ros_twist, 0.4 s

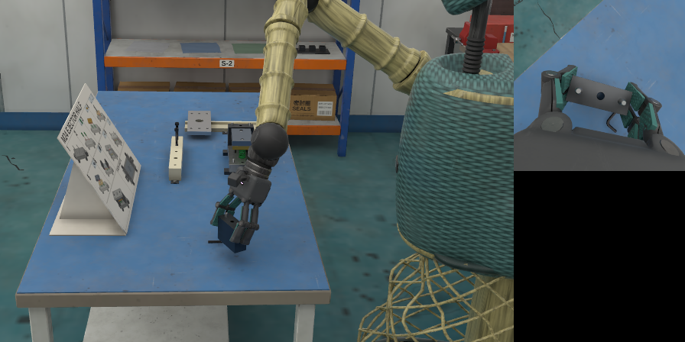R 587 316 77, 33 29 -90, 67 -74 0, 80. Base. Camera 320 1801 922, 13 -90 -42, -99 -16 3

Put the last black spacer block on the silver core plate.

twist: {linear: {x: 0.025, y: -0.234, z: 0.045}, angular: {x: 0.02, y: 0.00, z: -1.11}}
gripper: {position: 0.070}
cmd_vel: {linear: {x: 0.000, y: 0.000}, angular: {z: 0.000}}
